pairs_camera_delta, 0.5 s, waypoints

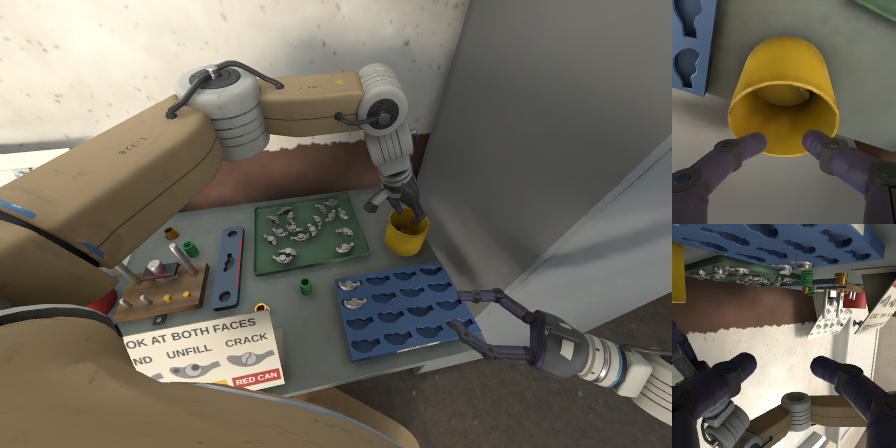R 215 147 406, -85 -24 46, -50 64 -59, 39, tips 0 -28 146, 0 27 146. L 168 -24 580, 36 47 81, -59 -56 59, 25, tips 0 22 145, 0 -20 146. Base. Head 25 47. Camera 1347, 0 -68 -73

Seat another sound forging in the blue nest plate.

R: position x=-1 y=+0 z=+0 rotation rx=+0.0 ry=+0.1 rz=+0.0 grip=+1 thumb thumb_x=+0 thumb_y=-1 thumb_z=+0 index index_x=+0 index_y=+0 index_z=+0 | L: position x=-182 y=+10 z=+14 rotation rx=-13.5 ry=-23.1 rz=-14.7 grip=+5 thumb thumb_x=+0 thumb_y=+3 thumb_z=+1 index index_x=+0 index_y=-3 index_z=+1 | base forward=+0 left=+0 turn_left=+0.0 | head pan=-0.2 tilt=+0.0
